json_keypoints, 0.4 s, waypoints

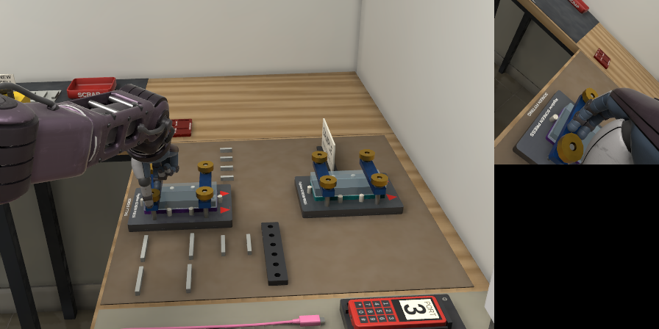R 372 -192 65, -1 -1 -100, 39 92 -1, 35, tips 12 16 104, 20 63 105, 5 63 105, -8 33 55, -18 33 50. Base. Camera 190 -968 537, 36 80 -48, 91 -42 -2
{"arm": {"points": [373.5, -191.1, 184.6, 361.4, -217.2, 64.9, 383.2, -166.5, 64.3], "thumb": [12.3, 15.6, 104.1], "index": [19.8, 63.1, 105.1], "middle": [5.0, 63.5, 105.4], "ring": [-8.3, 33.5, 55.2], "little": [-17.8, 33.1, 49.8]}, "base": [0.0, 0.0, 0.000]}

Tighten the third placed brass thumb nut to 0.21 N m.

{"arm": {"points": [372.1, -190.8, 185.4, 370.1, -218.8, 65.5, 373.7, -163.4, 65.3], "thumb": [12.2, 15.3, 104.1], "index": [20.0, 63.1, 105.2], "middle": [4.1, 64.0, 105.5], "ring": [-8.3, 33.5, 55.0], "little": [-17.3, 33.3, 49.4]}, "base": [0.0, -0.1, 0.000]}
